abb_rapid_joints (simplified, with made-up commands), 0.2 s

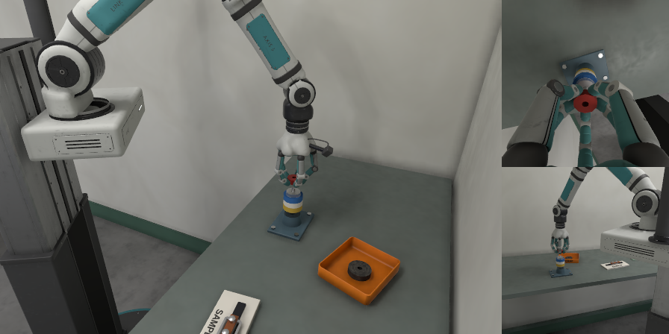R joints 0 42 104 0 34 -166, 586 -3 1008, 0 0 -100, -97 25 0, 28, tips 0 -20 146, 20 -6 146, 13 18 146, -14 19 146, -21 -6 146. Torso joints 871. Base. Camera 373 -847 1501, 9 88 -47, 99 -11 -1
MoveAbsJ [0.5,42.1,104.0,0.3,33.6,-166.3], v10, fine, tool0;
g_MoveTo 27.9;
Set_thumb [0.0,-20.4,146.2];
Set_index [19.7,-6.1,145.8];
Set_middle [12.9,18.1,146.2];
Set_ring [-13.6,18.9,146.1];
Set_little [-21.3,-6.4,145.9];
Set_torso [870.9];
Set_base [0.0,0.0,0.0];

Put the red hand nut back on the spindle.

MoveAbsJ [0.5,43.0,103.8,0.2,32.9,-166.1], v50, fine, tool0;
g_MoveTo 13.3;
Set_thumb [0.0,5.1,129.5];
Set_index [-13.2,4.6,121.0];
Set_middle [-9.2,-12.0,120.1];
Set_ring [8.2,-11.1,120.2];
Set_little [12.6,4.3,121.0];
Set_base [0.1,0.0,0.0];
